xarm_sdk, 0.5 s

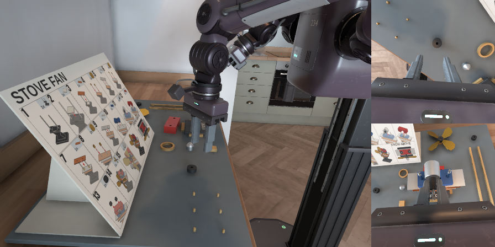R 421 3 212, 71 0 -71, -1 -100 0, 13. L 455 266 100, 0 0 -100, 58 -81 0, 40. Base. Camera 499 789 381, 0 -91 -40, -100 -2 5
right.set_servo_cartesian([420.6, 2.9, 211.6, 179.9, -44.9, -0.2])
right.set_gripper_position(97)
left.set_servo_cartesian([454.6, 265.5, 99.5, 179.9, -0.1, 35.7])
left.set_gripper_position(312)
base.move(0.0, 0.0, 0.0)

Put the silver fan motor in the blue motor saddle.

right.set_servo_cartesian([420.9, 0.9, 187.9, 179.8, -44.8, -0.1])
right.set_gripper_position(0)
left.set_servo_cartesian([471.4, 269.6, 67.1, 179.8, -0.1, 50.6])
base.move(-0.2, 0.0, 0.0)
